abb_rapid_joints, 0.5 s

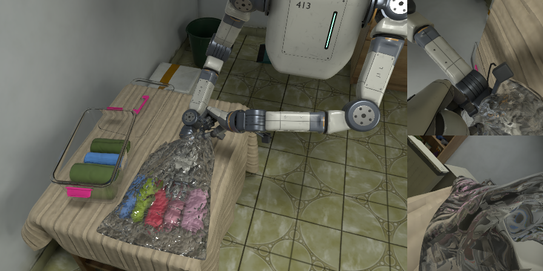R joints -23 21 2 79 -59 8 70, 355 -296 507, 38 -6 -92, 92 16 37, 30, tips 53 104 75, 27 144 96, 4 155 100, -18 145 97, -39 120 88. L joints 42 -1 -86 79 83 -37 -114, 263 -262 669, 34 -69 -64, 90 44 0, 0, tips 15 -41 122, 18 -54 124, 6 -45 62, -10 -43 56, -22 -42 51. Torso joints 443. Camera 979 1 1458, -65 -23 -72, -31 95 -2
T_ROB_R: MoveAbsJ [-23.3,21.1,2.0,79.4,-59.2,8.2,70.3], vmax, fine, tool0;
T_ROB_R: g_MoveTo 29.8;
T_ROB_R: Set_thumb [53.0,104.3,74.6];
T_ROB_R: Set_index [27.2,143.6,96.2];
T_ROB_R: Set_middle [4.0,154.6,100.5];
T_ROB_R: Set_ring [-17.7,145.2,96.8];
T_ROB_R: Set_little [-39.5,120.5,88.3];
T_ROB_L: MoveAbsJ [41.5,-0.9,-86.1,79.2,83.4,-36.9,-114.0], vmax, fine, tool0;
T_ROB_L: g_MoveTo 0.0;
T_ROB_L: Set_thumb [14.8,-40.6,122.5];
T_ROB_L: Set_index [17.5,-54.2,123.8];
T_ROB_L: Set_middle [6.4,-45.1,62.4];
T_ROB_L: Set_ring [-10.2,-43.4,55.7];
T_ROB_L: Set_little [-21.9,-41.8,50.8];
Set_torso [443.3];

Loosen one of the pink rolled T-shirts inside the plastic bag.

T_ROB_R: MoveAbsJ [-25.8,19.6,4.0,80.1,-59.0,9.6,68.4], vmax, fine, tool0;
T_ROB_R: g_MoveTo 26.6;
T_ROB_R: Set_thumb [56.0,103.2,74.5];
T_ROB_R: Set_index [26.6,141.0,99.7];
T_ROB_R: Set_middle [5.1,149.6,105.8];
T_ROB_R: Set_ring [-18.0,144.4,97.9];
T_ROB_R: Set_little [-40.5,124.3,81.5];
T_ROB_L: Set_thumb [16.8,-54.9,116.8];
T_ROB_L: Set_index [19.3,-40.3,117.7];
T_ROB_L: Set_middle [6.4,-44.4,63.1];
T_ROB_L: Set_ring [-10.3,-43.7,55.5];
T_ROB_L: Set_little [-21.5,-41.8,50.8];
